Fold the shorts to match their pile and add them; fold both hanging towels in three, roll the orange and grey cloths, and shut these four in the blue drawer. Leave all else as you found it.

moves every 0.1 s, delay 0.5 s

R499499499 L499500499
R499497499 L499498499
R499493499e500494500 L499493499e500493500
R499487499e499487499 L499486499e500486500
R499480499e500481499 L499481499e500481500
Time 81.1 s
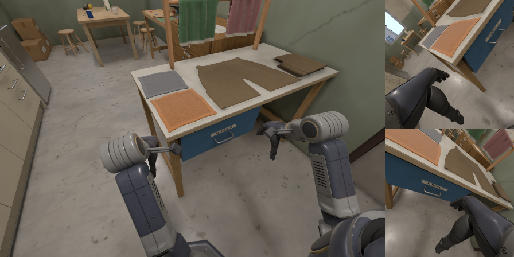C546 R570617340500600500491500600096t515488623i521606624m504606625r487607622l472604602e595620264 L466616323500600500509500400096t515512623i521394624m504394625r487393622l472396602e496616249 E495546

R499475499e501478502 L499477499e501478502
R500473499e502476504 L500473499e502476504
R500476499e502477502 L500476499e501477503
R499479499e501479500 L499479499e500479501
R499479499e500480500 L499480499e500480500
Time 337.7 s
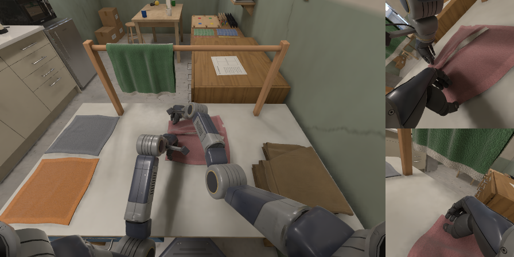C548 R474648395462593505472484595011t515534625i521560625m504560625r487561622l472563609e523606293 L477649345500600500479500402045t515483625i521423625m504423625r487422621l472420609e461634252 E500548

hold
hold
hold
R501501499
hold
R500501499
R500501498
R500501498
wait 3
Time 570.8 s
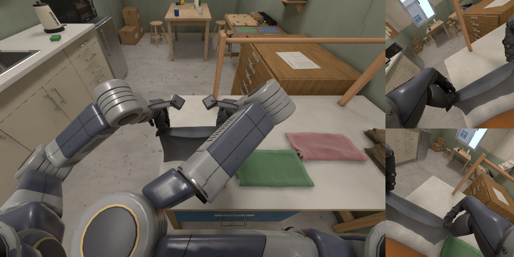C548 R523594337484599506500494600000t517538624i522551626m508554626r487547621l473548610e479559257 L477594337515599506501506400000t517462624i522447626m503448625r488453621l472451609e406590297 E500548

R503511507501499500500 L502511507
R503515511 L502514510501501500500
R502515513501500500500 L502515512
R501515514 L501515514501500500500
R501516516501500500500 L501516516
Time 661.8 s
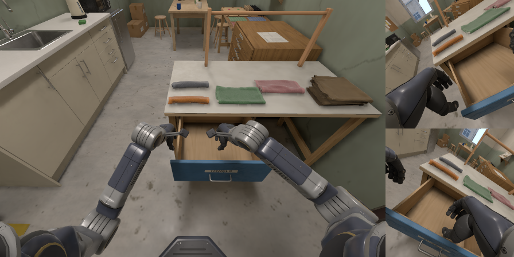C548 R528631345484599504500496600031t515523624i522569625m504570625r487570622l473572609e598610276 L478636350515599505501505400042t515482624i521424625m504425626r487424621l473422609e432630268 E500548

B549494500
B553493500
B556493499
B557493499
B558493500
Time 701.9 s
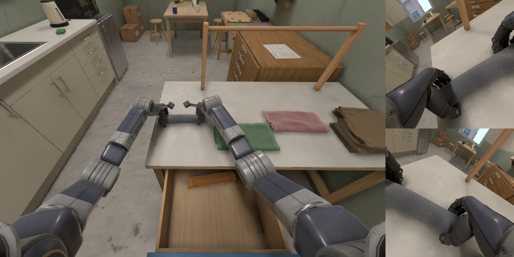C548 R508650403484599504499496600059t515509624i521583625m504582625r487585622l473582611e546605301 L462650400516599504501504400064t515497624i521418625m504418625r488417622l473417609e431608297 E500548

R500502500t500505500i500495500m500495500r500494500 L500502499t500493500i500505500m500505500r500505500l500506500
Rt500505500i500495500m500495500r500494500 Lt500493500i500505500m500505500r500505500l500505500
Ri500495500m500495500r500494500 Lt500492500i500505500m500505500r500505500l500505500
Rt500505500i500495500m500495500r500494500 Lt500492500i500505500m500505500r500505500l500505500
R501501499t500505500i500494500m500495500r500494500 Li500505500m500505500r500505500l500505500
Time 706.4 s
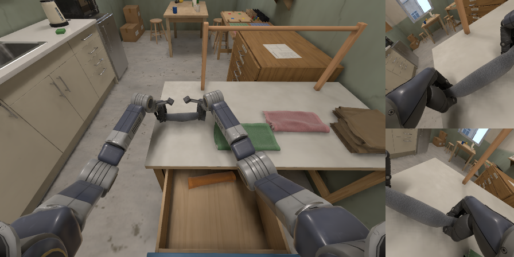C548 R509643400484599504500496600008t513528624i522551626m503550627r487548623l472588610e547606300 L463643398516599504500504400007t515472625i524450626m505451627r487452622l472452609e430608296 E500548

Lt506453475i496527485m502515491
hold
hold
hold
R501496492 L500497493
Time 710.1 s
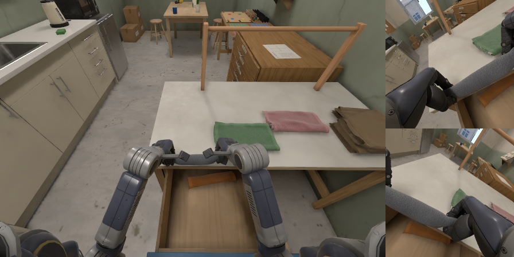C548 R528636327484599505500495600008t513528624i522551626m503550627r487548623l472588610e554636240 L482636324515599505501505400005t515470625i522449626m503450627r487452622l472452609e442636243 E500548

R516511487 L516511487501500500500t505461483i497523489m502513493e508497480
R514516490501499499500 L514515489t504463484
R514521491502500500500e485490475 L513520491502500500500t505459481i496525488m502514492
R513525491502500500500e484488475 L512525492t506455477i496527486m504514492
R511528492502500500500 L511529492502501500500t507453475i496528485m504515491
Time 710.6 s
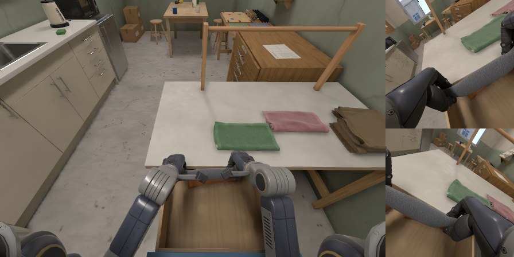C548 R539640316484599505500495600008t513528624i522551626m503550627r487548623l472588610e548633221 L493640313515599505501505400006t515470625i522449626m504450627r487452622l472452609e446635232 E500548

R509530494502500500500 L508530494502500500500
R507530495 L506531495502500500500
R505529497502500499500 L504529497502500500500
R502527499 L501528498
R500526499501500500500 L499526500502500500500
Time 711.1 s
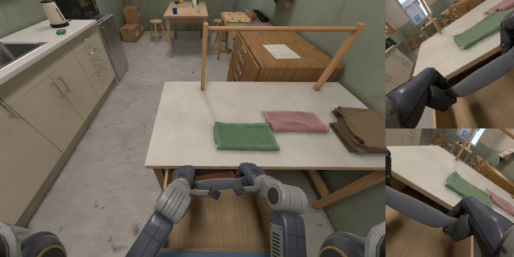C548 R547652311484598508499492600008t513528624i522551626m503550627r487548623l472588610e541627209 L501652308515599508500508400005t515470625i522449626m503450627r487452622l472452609e450632218 E500548

R500525500501500500500 L499525500
R500524500502500500500 L499525501
R500523500 L499524501501500500500
R500522500501500500500 L499523501502500500500
R500521501 L499522500
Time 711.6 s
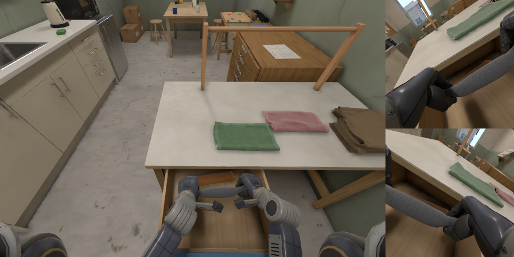C548 R549667310485598510499489599008t513528624i522551626m503551627r487548623l472588610e540624204 L503667307515598510500511401005t515470625i522449626m504450627r487452622l472452609e451629210 E500548

R500520501502500500500 L499521501502500500500
R500519501 L499519502
R500518503502500500500 L499518503502500500500
R500517504502500500500 L499516504502500500500
R501516504502501500500 L500515504502500500500t506454476
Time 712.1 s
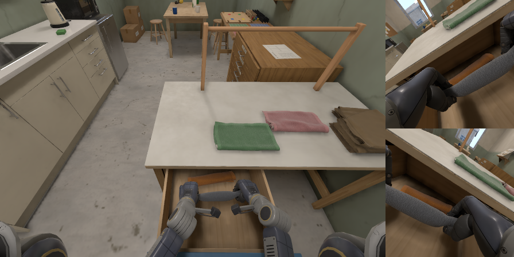C548 R549680310484598512499487599008t513528624i522551626m503551627r487548623l472588610e541624203 L503680307515598513500513401005t515470625i522449626m504450627r487452622l472452609e452628209 E500548

R501513504 L500513504502500500500
R500507503501500499500 L499508503
hold
R500500499
hold
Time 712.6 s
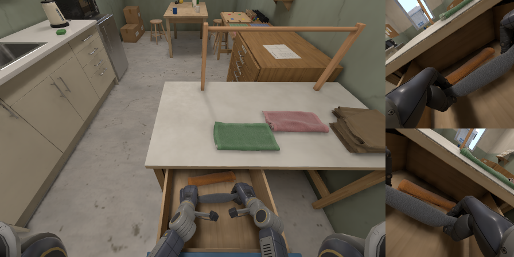C548 R549690312484598516499484599008t513528624i522552626m503551627r487548623l472588610e544626205 L503690309515598516500516401005t515470625i522449626m504450627r487452622l472452609e453629211 E500548

hold
R500501500 L499501500
R500502501501500500500 L499502500
R500502502 L499503501501500499500
R500503502 L500503502
R499503502 L499503502501500500500
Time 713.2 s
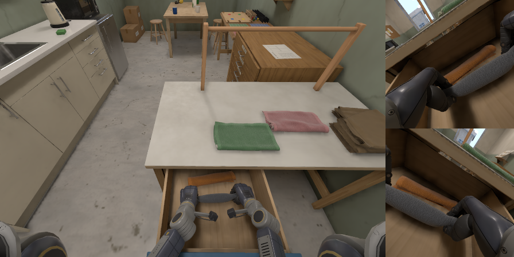C548 R549693313485597517499483599008t513528624i522552626m503551627r487549623l472588610e544626206 L503693310515597517500517401005t515470625i522449626m504450627r487452622l472452609e453629212 E500548

R499503502501500501500 L499503502
R500504503 L499503502
R500504503 L500503502501500500500
R500504503 L500504502
R500504503501500500500 L499504502501500499500
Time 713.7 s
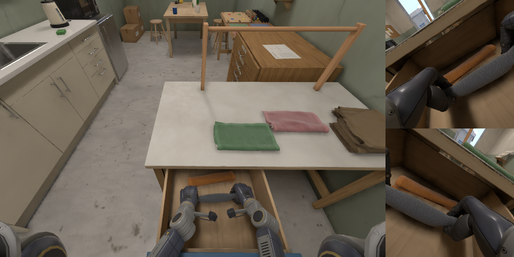C548 R549695313485597517499482598008t513528624i522552626m503551627r487549623l472588610e545627207 L503695311516597518500518402005t515470625i522449626m503450627r487452622l472452609e453630213 E500548

R500503503 L499504502
R500503503 L500504502
R500504504501500500500 L500504502501500500500
R500504504 L499503503
R500503503 L499503503t505458480i496525487m502515492
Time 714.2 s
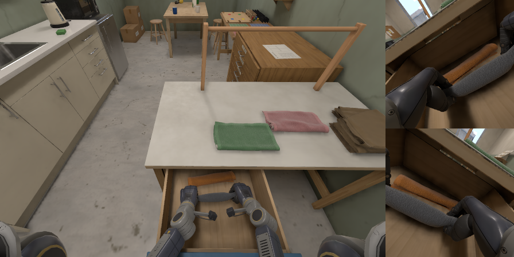C548 R549697315484597519500481598008t513528624i522552626m503551627r487549623l472588610e546628209 L503697312516597519501519402005t515470625i522449626m503450627r487452622l472452609e453630214 E500548

R500503503 L499503502t505462483i496523489m502514493
R500503504501500500500 L500503502501500500500t505458479i496526487m502515491
R500503504 L500503503t506454476i496528485m503516490
R500503503 L500503503
R500503503t507546477 L499504503
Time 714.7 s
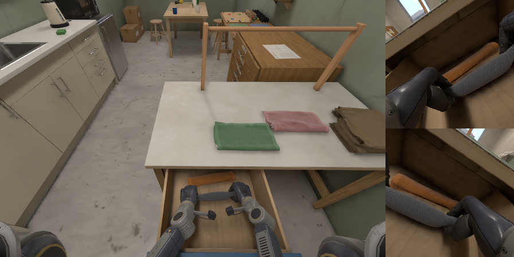C548 R548699317484597519499480598008t513528624i522552626m503551627r487549623l472588610e547629211 L503699314516597520501520402005t515469625i522449626m503450627r487452622l472452609e453631216 E500548

R500503503501500500500 L499503503501500500500
R500503503 L499503502
R500503503 L499503502
R500502503 L500503502
R500502502 L500502502
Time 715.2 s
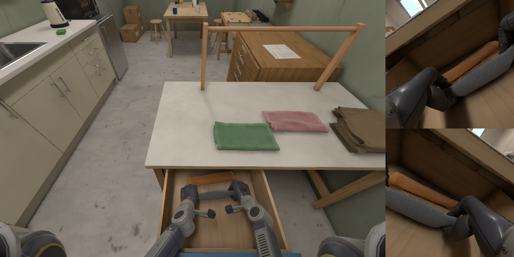C548 R548701320484597520499480598008t513528624i522552626m503551627r487549623l472588610e548630213 L503701316516597520501520402005t515469625i521448626m503450627r487452622l472452609e452632218 E500548

R500502502 L499502501
L499502501
R500500501
R500500500
hold
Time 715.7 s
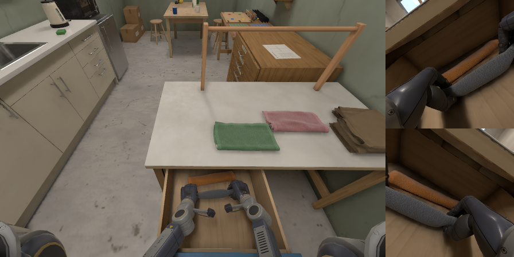C548 R548703321484596521500479598008t513529624i522552626m503551627r487549623l472588610e549631215 L503703317516596521501521402005t515469624i521448626m503449627r487452622l472452609e452633221 E500548

hold
R500499499500500499500t506542481i496475488m502486492r500501499 L500501498499500500500t505459480i497525488m502513492r500499500l499497501
R501498499499500499500t504521493i499497498m501504498r499515502 L500501498499500501500t502479492i499503498m500495498r500491501l497487503
Rt502493500i499521501m500527501r497529501 L500500498t500509500i500479501m500472501r498473502l497473502
R500498499t501480500i500531499m498530498r500533499l500501499 Lt500524500i500470499m501471499r500465500l501466499
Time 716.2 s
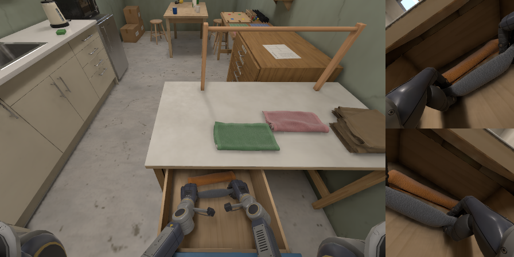C548 R548704322484596521500479598008t514529624i522552626m503551627r487549623l472588610e549631216 L503703318516596521501521402005t515469624i521448626m503449627r487452622l472452609e452633221 E500548

R500497499t501474500i498529497m499525497r499523498 L500499498499501500500t500529500i499471497m502476498r501473498
R499498499499500500500i499520497m500514497r501511498l500502499 L500498498i499480497m502486497r502488497l502486498
R499498499t500493500i499507499m500506499r502505499l501500500 L500497498t500506499i500493499m501493499r501495498l501494499
Rt499500500i500500501m500502500r502502499 Lt500499500m500497500
R500498499t500502500 L500498499i500502501r500498500
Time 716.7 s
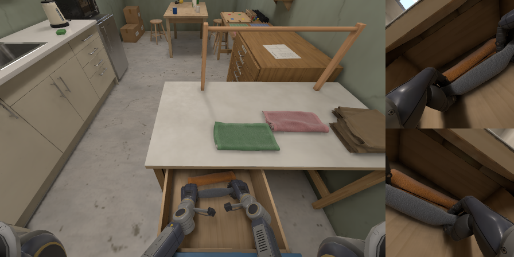C548 R549703322484597520499480598042t515519625i522575627m504577627r486578623l471588609e548631215 L503704317515597520501520402041t515481625i521426627m503424627r486423624l470422611e452633221 E500548

R500498499i500498500 L500498499l501500500
R500498499t500501500 L500498498499500500500
R500498499499500500500 L500498498
L500498499
R499498499 L500498499
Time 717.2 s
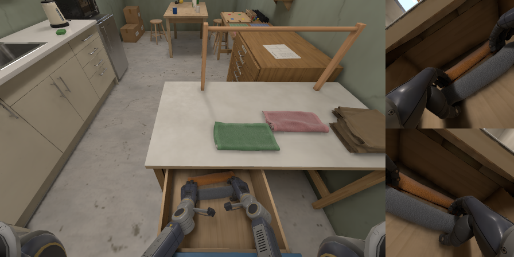C548 R549702322484597519499481598064t515507624i521586626m504586625r488586622l472589609e548631215 L503703317515597519500519402063t515493624i521414625m504415625r488414621l472412609e452633221 E500548

R499498499
R500498499 L499499498499499500500
R500498499499500500500 L499498498
hold
R500498499 L500498499
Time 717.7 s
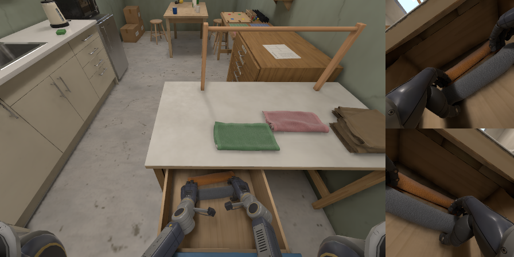C548 R549702321485597518500482598062t515508624i521585625m504586625r488586621l472588609e548631215 L503702316515597518500518402062t515492624i521415625m504415625r488414622l473412609e452632220 E500548

R500498499 L500498499
hold
hold
hold
hold
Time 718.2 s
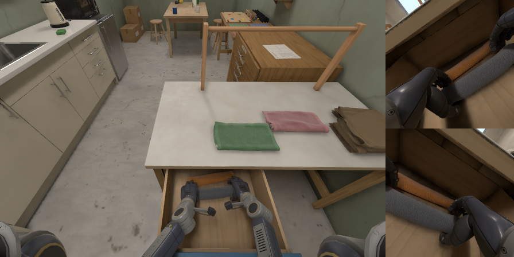C548 R549701321484597517499483598062t515508624i521585625m504586625r488586621l472588609e547631215 L503701316515597517501517402062t515492624i521415625m504415625r488414622l473412609e452632220 E500548

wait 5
R499500500
hold
hold
hold
R500495499 L499496499
R500491499 L499492499
R500490499 L500490499499501499500
R500491499 L500490500
R499490499 L500490500500500500500
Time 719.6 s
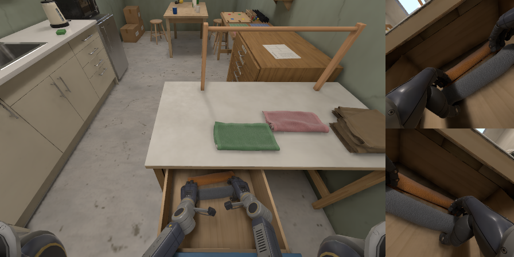C548 R549701321484597517499483598062t515508624i521585625m504586625r488586621l472588609e547631215 L503701316515597517501518402062t515492624i521415625m504415625r488414622l473412609e452632220 E500548

R499490499 L500490499
R500490499 L500490499
R500491499 L500491500
R500494500 L500494500
hold
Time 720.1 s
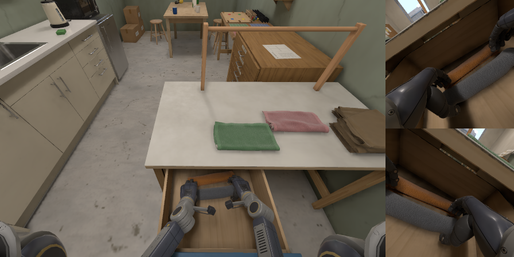C548 R549697321485597517500483598062t515508624i521585625m504586625r488586621l472588609e546630213 L503697316516597517500517401062t515492624i521415625m504415625r488414622l473412609e452632218 E500548

hold
hold
R500494493499501500500t500504500i500498500r500497500l500496500 L499495494t500496500i500501500m500501500r500504500l500504500
R500488486499501499500t501513500i500493500m500497500e491494488 L499489488499500500500t501486500i500507500m500504500
R500484482499500499500t500504500i500498500m500499500r500497500 L499484485498500501500t500496500i500502500m500501500
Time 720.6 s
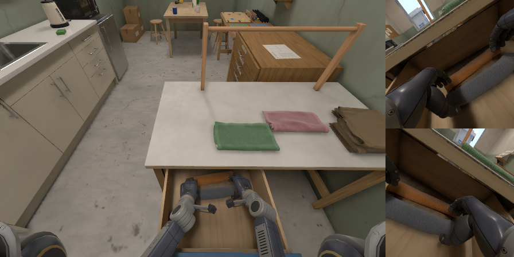C548 R549693321484597517499483598062t515508624i521585625m504586625r488586621l472588609e546630213 L503693316516597517500517401062t515492624i521415625m504415625r488414622l473412609e451632217 E500548

R500483482498500499500t500513499i500493500m500495500 L499482486t501485498i500508499m500505499
R500481485498500499500t499495500i500501500m500498500 L499481489499499501500t500505500i500499500m500501500
R500478489498500499500m500498500 L499479492498499501500
R500475491498500499500 L499475496498500501500
R500472493497500499500 L498472498497500501500
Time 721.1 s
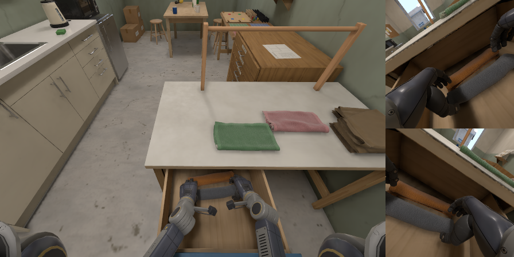C548 R549687315486598516500484599051t516516624i521581625m504584625r488583621l472584609e543628209 L503688311515598515500515401051t515484624i521419625m504417625r488418622l473416609e452630213 E500548

R500469494497500499500 L498469499497500501500
R500467495497500499500 L498466499497500502500
R500465496497500499500 L497465500497500502500
R500464498497500498500 L496465502497500501500e500506515
R499464501497500498500 L496463504497500501500
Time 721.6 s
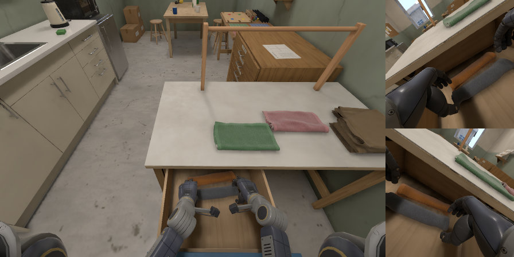C548 R549676310487598512500488599054t515512624i521581625m504582625r488583621l472584609e540624203 L502676308513598512501512401054t515488624i521418625m504418625r488418622l473416609e452629210 E500548

R499463505497500499500 L496463506497500501500
R498466509497500499500 L496466509498500501500
R498470512498500499500 L495470511498500501500
R497472513498500499500 L494473513497500502500
R497472517497500499500 L494473516496500502500e474494580
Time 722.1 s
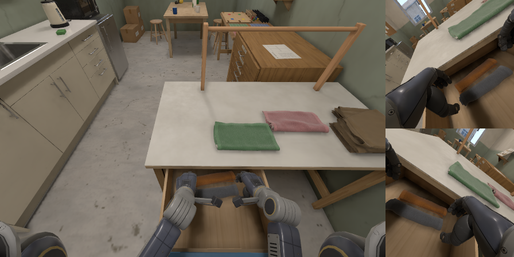C548 R549657309490599507500493600055t515512624i521581625m504582625r488583621l472584609e540626206 L500657309511599507500507400055t515488624i521418625m504418625r488418622l473416609e451632218 E500548

R497475521497500499500 L494475520497500501500e487489565
R497482522497500499500 L495482522497500501500e494489546
R497489522497500499500 L494489523497500501500e496489533
R496493524497500500500 L494492524497500500500e496489527
R496494526497500500500 L494494526497500500500
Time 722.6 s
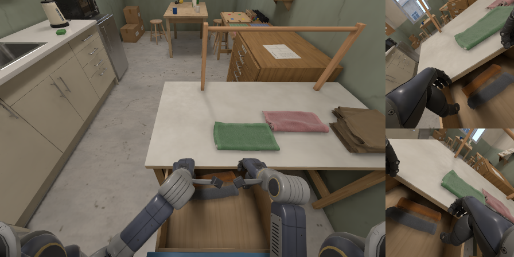C548 R548640315493600502500498600055t515512624i521581625m504582625r488583621l472584609e548634226 L497641315508600502501502400055t515488624i521418625m504418625r488418622l473416609e438634253 E500548

R496494529 L494494528498500500500
R496495530498499500500 L495495530498500500500
R495496531497500500500 L495496531498500500500
R495496532498500499500 L494496532498500500500
R495496532498500499500 L494496532498500500500
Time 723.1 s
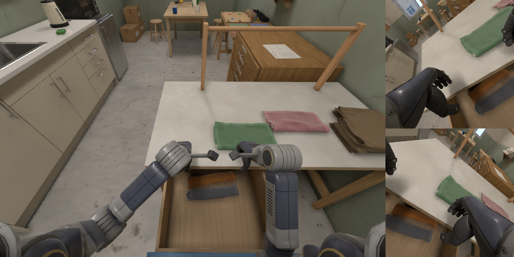C548 R547634328494600496500504600055t515512624i521581625m504582625r488583621l472584609e555635249 L494634328507600496501496400055t515488624i521418625m504418625r488418622l473416609e436628273 E500548

R495497532498500500500 L495497532498500501500
R495498532499500500500 L496498532498500500500
R496498531499500500500 L496498531498500500500
R496498530499500500500 L496498530e500484518
R496498528499500500500 L496498528499500500500
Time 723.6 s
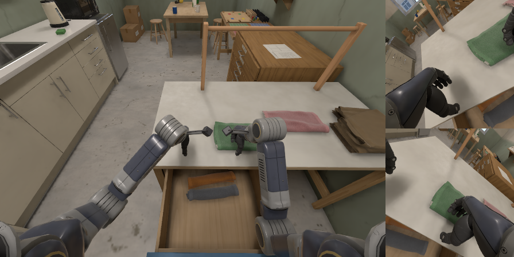C548 R544632346495599491500509600055t515512624i521581625m504582625r488583621l472584609e559630268 L491632345506599491500491400055t515488624i521418625m504418625r488418622l473416609e435621284 E500548

R496499526499500500500 L496499526499500500500
R497499521 L497499522
R498499511500500500500 L498499512500500500500
hold
hold
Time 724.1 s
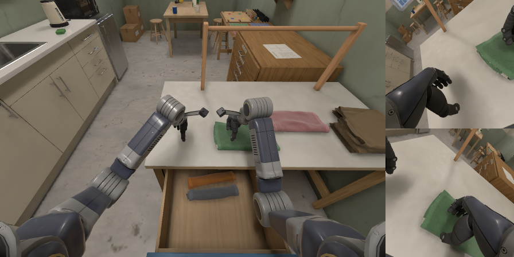C548 R542631363495599487500513599055t515512624i521581625m504582625r488583621l472584609e559623282 L489632362506599487500487401055t515488624i521418625m504418625r488418622l473416609e436613294 E500548

hold
hold
hold
B502495500
R500499499 B506485500
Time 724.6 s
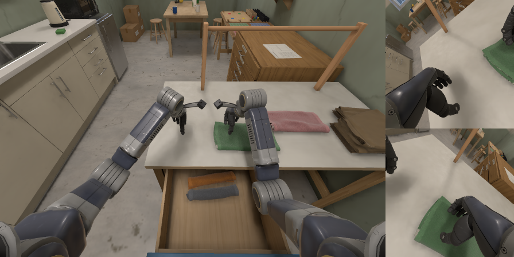C548 R541631368495599486500514599055t515512624i521581625m504582625r488583621l472584609e559620287 L489631368506599486500486401055t515488624i521418625m504418625r488418622l473416609e437610297 E500548

B511472501
B516460501
B519451501
B521446502
B522444502
B521446502
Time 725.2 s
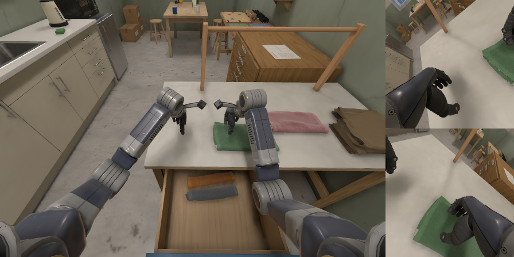C548 R542631369496599486500514599055t515512624i521581625m504582625r488583621l472584609e561620288 L489631369506599486500486401055t515488624i521418625m504418625r488418622l473416609e439610298 E500548

B519452501
B516461501
B511472501
B506485501
hold
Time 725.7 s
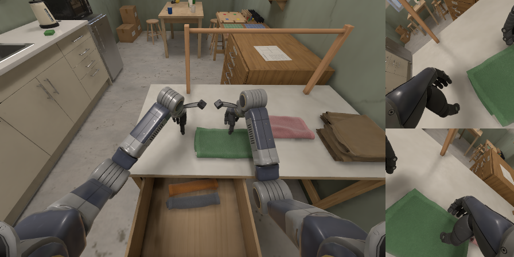C548 R541631368495599486500514599055t515512624i521581625m504582625r488583621l472584609e558620287 L488631368505599486500486401055t515488624i521418625m504418625r488418622l473416609e437610297 E500548

hold
R498499499
hold
hold
hold
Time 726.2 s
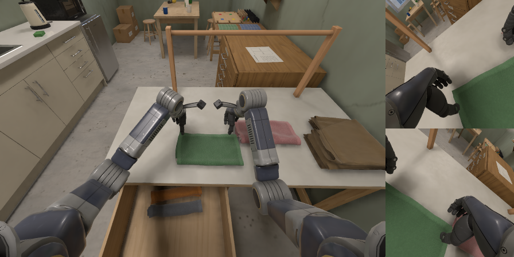C548 R540631368494599486500514599055t515512624i521581625m504582625r488583621l472584609e557620286 L488631368505599486500486401055t515488624i521418625m504418625r488418622l473416609e435610296 E500548

hold
hold
R500502499 L500502500
R501506500 L503506501
R502509501 L504509502
